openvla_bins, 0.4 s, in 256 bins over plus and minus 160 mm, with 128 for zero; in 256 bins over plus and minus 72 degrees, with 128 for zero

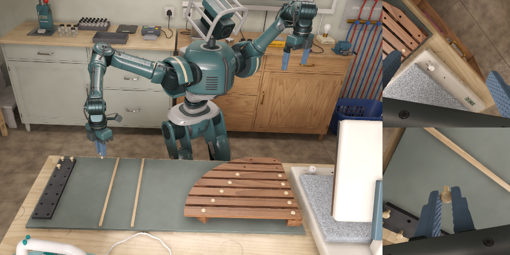R -360 97 1335, -5 83 55, 75 40 -53, 15. L 416 -256 1343, -5 84 54, 81 -29 52, 110. Base. Camera 952, 5 -83 -55

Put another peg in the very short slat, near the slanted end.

200 130 130 130 104 113 0 128 128 128 128 128 128 255 128 128 128
